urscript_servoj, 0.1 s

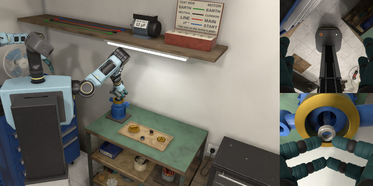R joints -34 131 -6 101 100 -37 -15, 467 -498 169, 21 -25 -95, 75 66 -1, 12, tips 19 -13 109, 19 15 110, -19 7 108, -19 -7 108. L joints 144 8 -131 80 -31 81 -44, 473 42 416, 0 0 -100, 0 -100 0, 112, tips 19 66 131, 19 -66 131, -19 -66 131, -19 66 131. Torso joints 813. Base. Camera -1115 -223 1038, 86 -23 -46, -24 -97 4
servoj([-0.5849, 2.2946, -0.1096, 1.7686, 1.7419, -0.6410, -0.2548]) # right
rq_move(227) # right
set_thumb([0.019, -0.013, 0.109]) # right
set_index([0.019, 0.015, 0.110]) # right
set_middle([-0.019, 0.007, 0.108]) # right
set_ring([-0.019, -0.007, 0.108]) # right
servoj([2.5130, 0.1329, -2.2925, 1.3878, -0.5456, 1.4100, -0.7715]) # left
rq_move(0) # left
set_thumb([0.019, 0.066, 0.131]) # left
set_index([0.019, -0.066, 0.131]) # left
set_middle([-0.019, -0.066, 0.131]) # left
set_ring([-0.019, 0.066, 0.131]) # left
set_torso([0.813])
set_base([0.000, 0.000, 0.0000])

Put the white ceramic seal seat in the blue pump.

servoj([-0.6103, 2.2940, -0.1034, 1.7643, 1.7271, -0.6254, -0.2382]) # right
rq_move(255) # right
set_thumb([0.019, -0.011, 0.108]) # right
set_index([0.019, 0.011, 0.107]) # right
set_middle([-0.019, 0.005, 0.108]) # right
set_ring([-0.019, -0.005, 0.108]) # right
